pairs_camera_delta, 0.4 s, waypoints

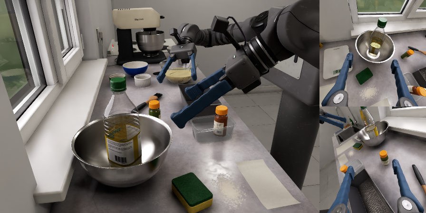R 63 -109 934, -24 82 -53, -89 2 45, 124. L 58 -4 539, -71 51 49, 28 -42 86, 124. Camera 474, -3 -90 -43

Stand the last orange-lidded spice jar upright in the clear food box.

R: position x=-62 y=+54 z=-35 rotation rx=+16.5 ry=+8.5 rz=+7.4 | L: position x=+0 y=+0 z=+0
